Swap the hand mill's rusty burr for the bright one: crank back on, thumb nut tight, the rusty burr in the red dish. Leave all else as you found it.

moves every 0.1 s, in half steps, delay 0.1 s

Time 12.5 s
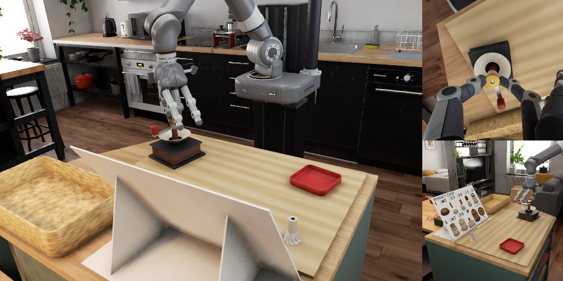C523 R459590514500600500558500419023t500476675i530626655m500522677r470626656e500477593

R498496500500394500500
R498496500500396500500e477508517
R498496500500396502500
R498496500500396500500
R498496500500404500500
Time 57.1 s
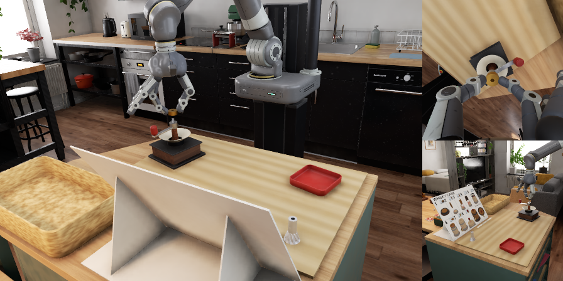C523 R459581511500600499403500476024t500475675i530626655m500522678r470622659e512474586

R524508407500522500500
R525526413500522500500
R522554428498518500500
R515576444498512500500
R509590463498508500500e476538460
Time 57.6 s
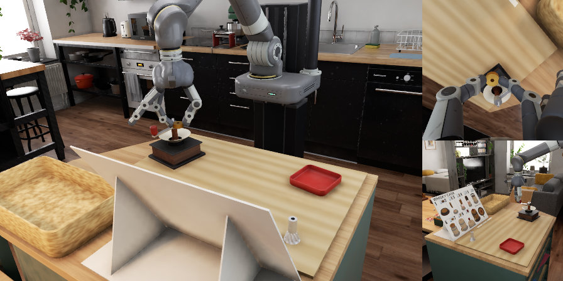C523 R466585486500600500400500496024t500475675i530626655m500522678r470622659e508484570

R506594478498506500500
R502586491498504500500
R501574496
R500560498
R500546500
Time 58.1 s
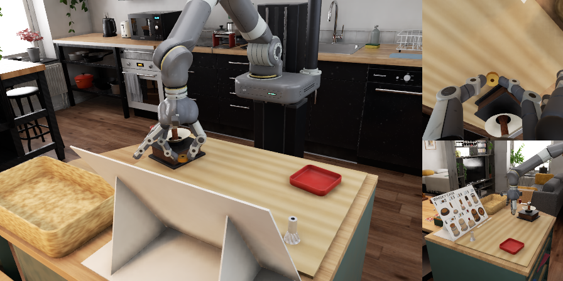C523 R468609480500600500400500502024t500475675i530626655m500522678r470622659e503493560

R500522502
R500506502
hold
hold
R500506500
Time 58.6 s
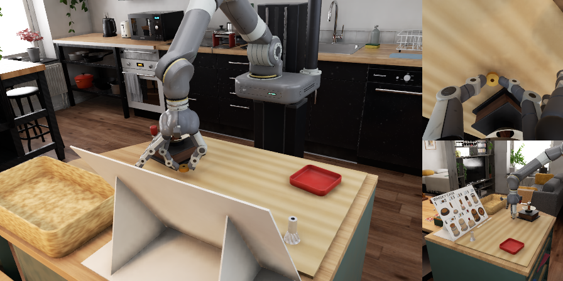C523 R468615480500600499400500501024t500475675i530626655m500522678r470622659e502496559

R500514500
R500518500
R500514500
hold
hold
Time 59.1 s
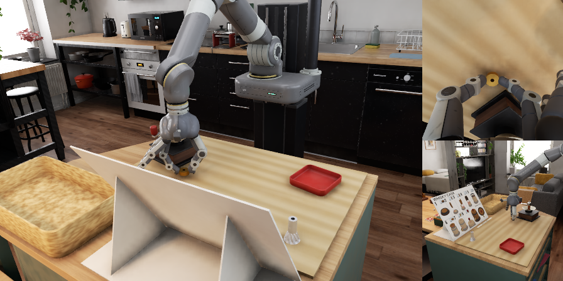C523 R468619480500600499400500501024t500475675i530626655m500522678r470622659e501497558

hold
R500500500500498500500t500509497m500485495r500502498
Rt500501500m500499500r500499500
R500500500500498500500t500498500m500501500r500500501
Rt500497500m500502500
Rt500496500m500503500
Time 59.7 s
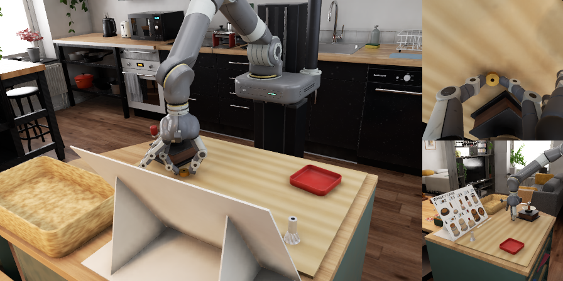C523 R468619480500600499400500500027t500473676i530626655m500524678r470621659e501497558

Rt500492500m500509500r500501500
Rt500490500i500499501m500511500r500502499
Rr500502498
hold
R500498502t500498500i500499501m500501500
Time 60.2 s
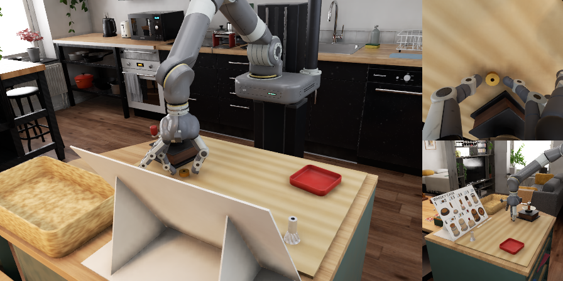C523 R468619480500600499400500500047t500464676i530626656m500534678r470623659e501497558

R500476502
R498448502
R497422507500504500500
R497410513500510500500
R493406524500516500500
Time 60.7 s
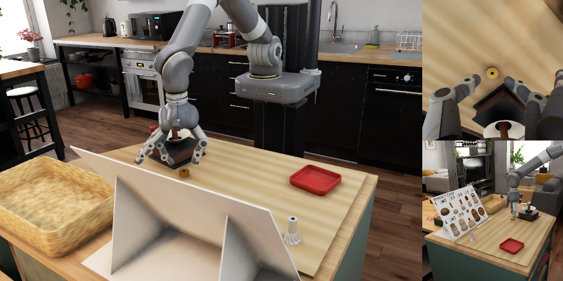C523 R467609481500600499400500501050t500462676i530625657m500535678r470624657e504492561

R491412535500522500500
R488426543502528502500
R485442548502532502500
R486458550502534502500
R486468550502534500500
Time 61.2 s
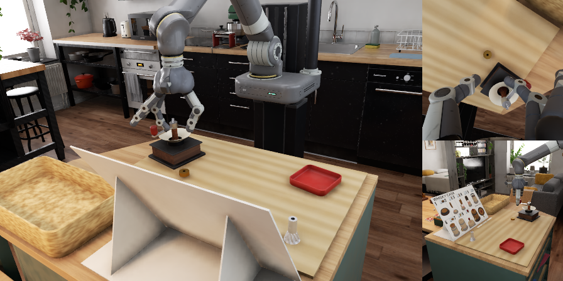C523 R465587491498600499403498524050t500462676i530625657m500535678r470624657e511481572

R486476550502534500500
R486482550502534502500
R488486549502534502500
R487488547502532502500
R486498544502528500500
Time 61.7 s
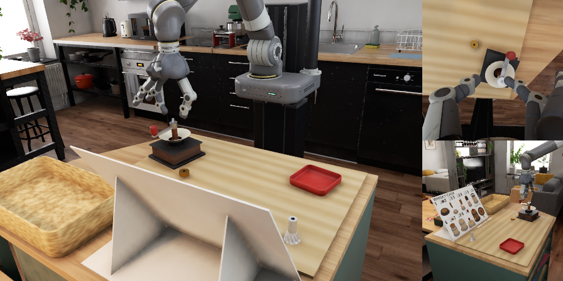C523 R461580503497600500414497552050t500462676i530625657m500535678r470624657e516475580

R487506537502526500500e499494516
R493518526502518500500
R497526515502510502500
R497520507
R500508502500502500500
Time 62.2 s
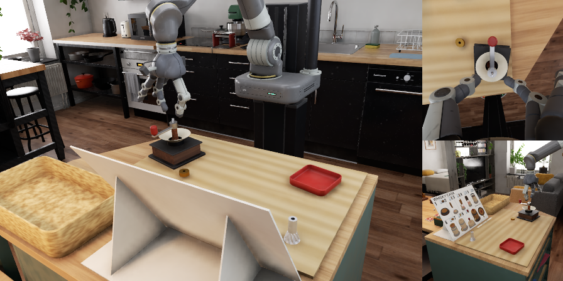C523 R458582513497600502429496570050t500462676i530625657m500535678r470624657e516474583

hold
hold
R500514498500494500500t500503500m500496500
R500526500500492500500t500505500m500495500
R500534500500492500500
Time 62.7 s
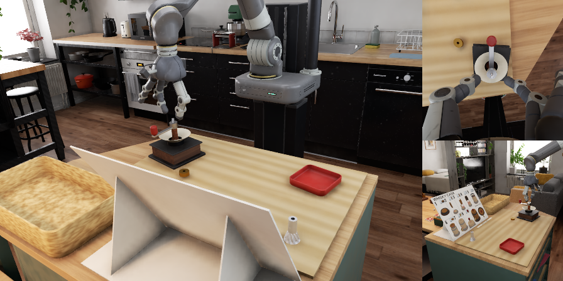C523 R458585514497600502429496570049t500462676i530625657m500535678r470624657e516474583

R500534500500494500500t500501500m500497499
R502528500t500507499i500496504m500488497r500496503
R500518500t500503500i500499501m500495499r500500501
Rt500508498i500494505m500488497r500496504
Rt500499501i500502498m500506502r500503498
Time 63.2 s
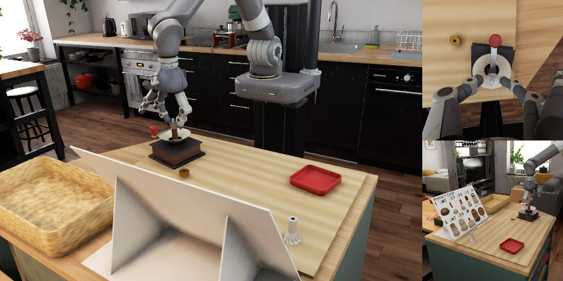C523 R458593514497600503426496567032t500469675i530623658m500524676r470622659e513476580

hold
Rm500509502
Rm500504500
Rt500504500m500495500
R500500500500498500500t500513500m500488500
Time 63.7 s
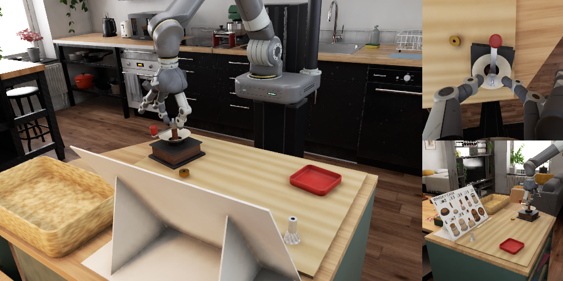C523 R458593514497600503426496567038t500469676i530625657m500530678r470624657e513476580

R500500500500496500500
Rt500508500
Rt500506497i500498502m500490496r500499501
Rt500515493i500493506m500474488r500496504
Rt500524488m500462480r500492507
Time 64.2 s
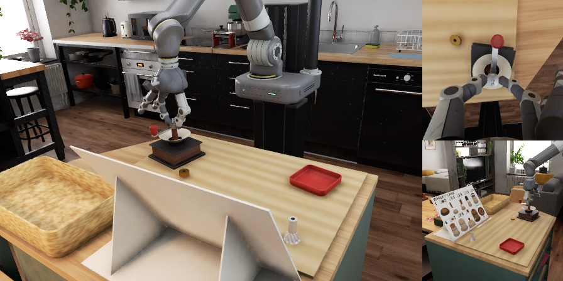C523 R458593513497600502425496566023t500476677i530625657m500522679r470624657e513476580

R500500502t500525488i500492506r500491507
Rt500526488i500492506m500462480r500492506
Ri500492506r500492506
Ri500492505r500492505
R500496502i500492505r500492505
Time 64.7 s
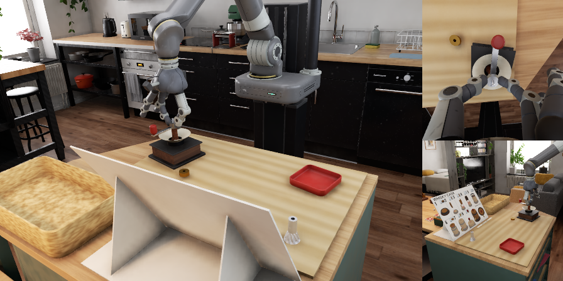C523 R458593513497600502425496566020t500478675i530613666m500521677r470613666e513476580

R500484502496500503500i500492505r500494504
R502468502491498508500i500492505r500493504
R503452504488498513500i500492505
R508446500486500513500
R535458483491502508500i500496502r500497501
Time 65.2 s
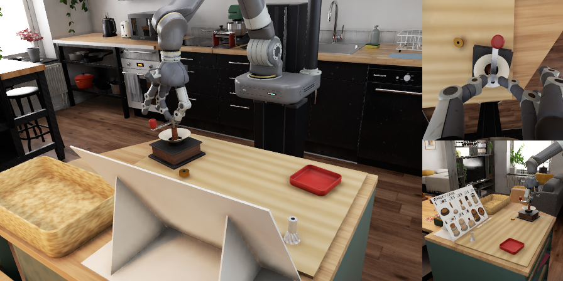C523 R458587514491600497424495565020t500478675i530601674m500521677r470602673e518472585

R564476465r500497501
R580498453500502500500t500525489r500497501
R582514451500504500500i500499500r500496502
R582522453
R582524451500502498500i500498500r500497501
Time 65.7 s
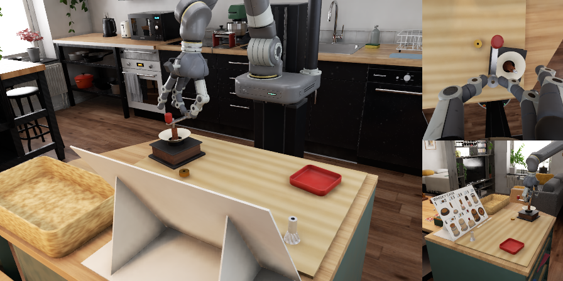C523 R475582504487599493426495567019t500478675i530597676m500521677r470597675e526470587

R582528453
R581534455500502500500
R575542456
R571552457500502500500e502520459
R562562463
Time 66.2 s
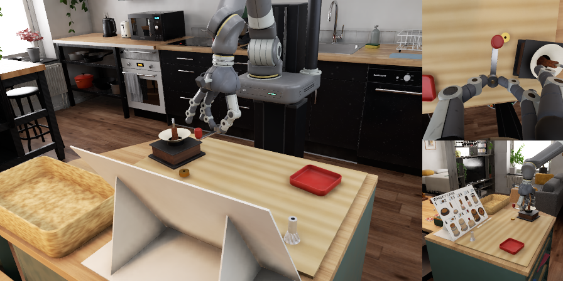C523 R497591491488599494427495569019t500478675i530595676m500521677r470594676e529473577

R549570472498502498500
R535572481
R520568490
R509554494
R504540499
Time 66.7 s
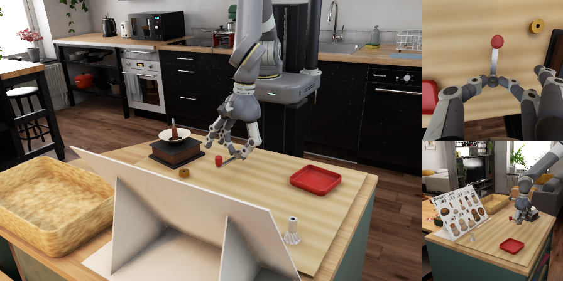C523 R509610484488599494428496570019t500478675i530595676m500521677r470594676e529480565

R500522502
hold
hold
R500498500
R500502500
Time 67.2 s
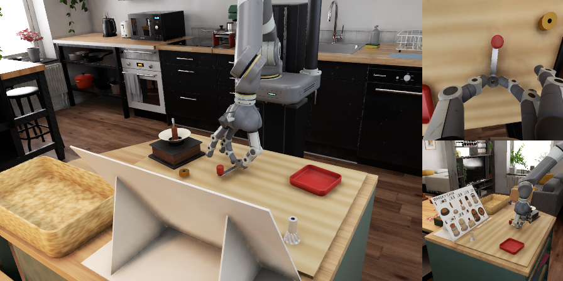C523 R510616484488599493428496570019t500478675i530595676m500521677r470594676e529482562

R500508500
R500514500498500500500
R500516498
R500514498498498502500
hold
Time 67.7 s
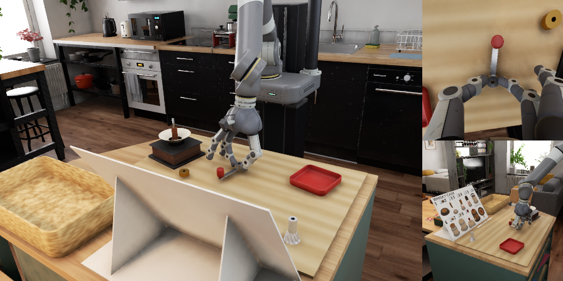C523 R510619484488599493428497570019t500478675i530595676m500521677r470594676e529483561

R500500500498500500500
R500498500
hold
Rt500519492m500470486
Rt500507498m500489497
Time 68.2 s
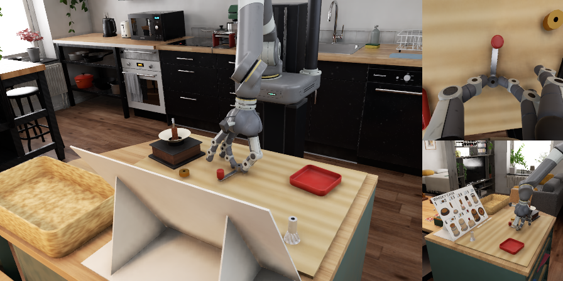C523 R510619484487599492428497569019t500478675i530595676m500521677r470594676e529483560

R500500502500498500500t500499500m500501500
Rt500498500m500502500
Rt500497500m500502500
Rt500496500m500503500
Rt500488500i500514493m500511500r500514493
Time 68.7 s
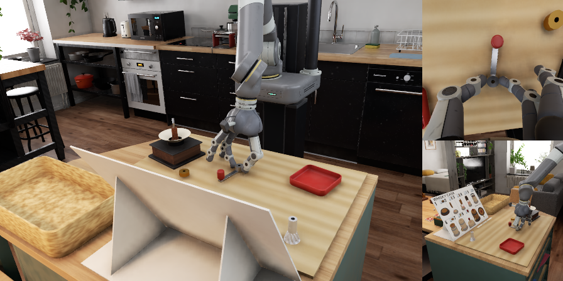C523 R510619484487599492427497569025t500475676i530595676m500524678r470594676e529483561

Ri500520489m500510500r500517491
Rt500492500r500517490
Ri500515489r500516489
R500494500t500498500i500512491r500514490
R498470500r500511492
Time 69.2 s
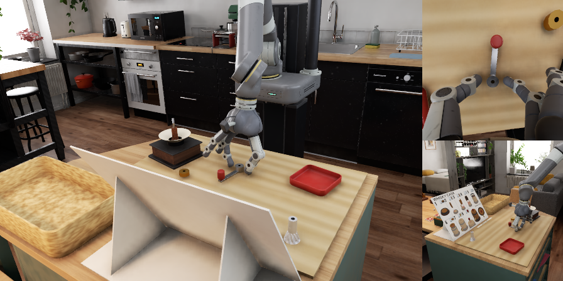C523 R510620484487599492427497569046t500464676i530615665m500534678r470613666e529483561

R493444504i500505496
R478424513498498502500i500502498r500502498
R464414522497498505500
R448418533495498505500r500502498
R435430542493498507500r500503497
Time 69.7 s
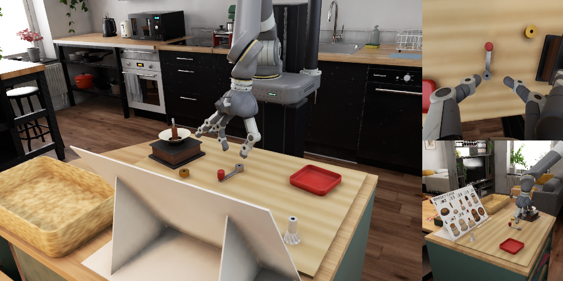C523 R505604486486598490427496568047t500463676i530624657m500534678r470623659e530476571

R426442546493498507500
R422450548493498507500
R417456552494498509500
R415462552492498510500
R415468552491498508500
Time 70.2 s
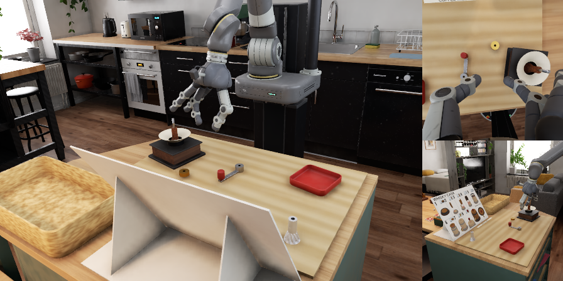C523 R487589497480596483426496567047t500463676i530625657m500534678r470622659e531468588

R415472552491498508500
R422482548494498509500
R433494542493498507500
R453512528495500505500
R473526516
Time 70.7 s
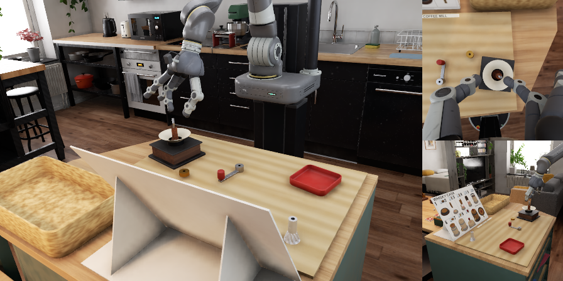C523 R463582512473593474424496565048t500463676i530625657m500534678r470622659e531466598

R491520506500500502500
hold
hold
R500500500
hold
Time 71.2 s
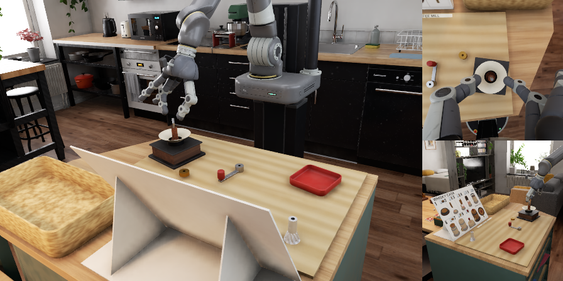C523 R459585515471592474424495565048t500463676i530625657m500534678r470622659e530466597

hold
R500514500t500505500m500495500r500502498
R500530500
R500540500t500505500m500495500
R500540500t500505500m500495500r500503497
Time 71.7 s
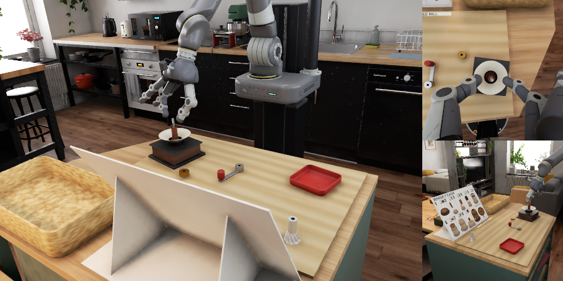C523 R459588514471592474424495565042t500466676i530625657m500531678r470621660e528467596

R500540500t500505500m500495500
R500536500t500505500m500495500
R500528500t500505500m500495500
R500518502t500505500m500495500
R500508502t500505500m500495500
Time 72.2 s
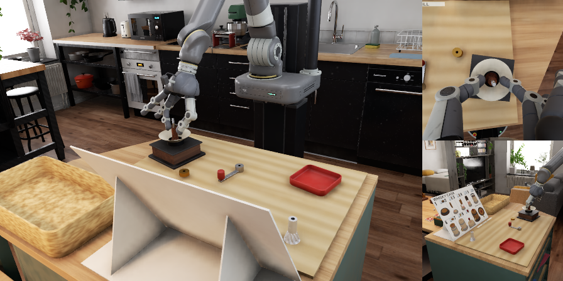C523 R459598514471592474424495565028t500473676i530625657m500524678r470621661e525469590

Rt500505500m500495500
Rt500505500m500495500
Rt500504500m500495500
Rt500499500m500498500
Rt500505498i500498502m500491496r500503498
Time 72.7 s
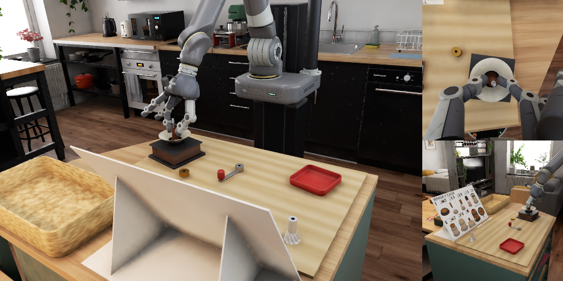C523 R459600514471592474424495565016t500479676i530625657m500518678r470621661e524469590

Rt500511495i500493506m500482492r500499501
Rt500516494m500476489r500495504
Rt500516494i500492506m500478490r500492506
Ri500492506m500478490r500492506
R500496500i500492506r500492506
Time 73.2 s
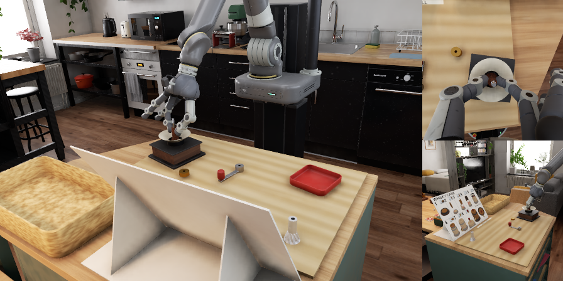C523 R459600514471592474424495565012t500480675i530618662m500516677r470617664e524469590

R500478500i500492505r500492505
R500456500i500492505r500492505
R500434500i500492505
R500420500i500492505r500493504
R500414500i500492505
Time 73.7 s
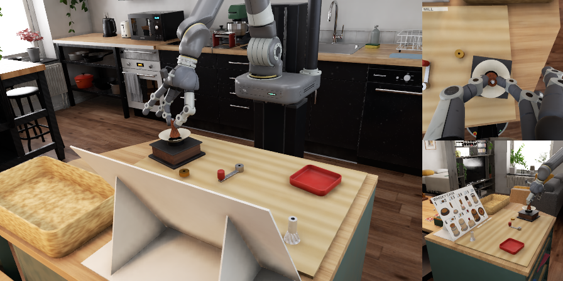C523 R459591514471592474424495565012t500480675i530606670m500516677r470606671e528467594

R505418497500498500500
R535444481500492500500i500496502r500496502
R566476464500484500500
R583498457502482500500
R587508456502480500500
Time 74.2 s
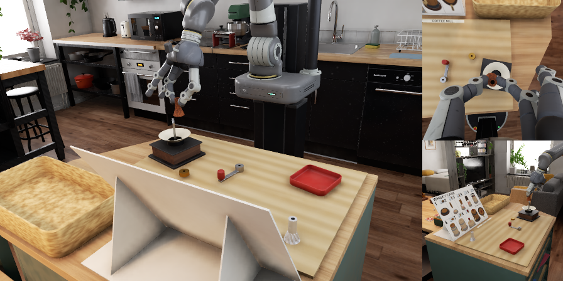C523 R467574510473592472420495560012t500480675i530597676m500516677r470599675e535465602

R587514456500480500500i500498500r500498501
R585518456500480500500
R587520456500480500500
R585518456498482498500
R585518456500482498500
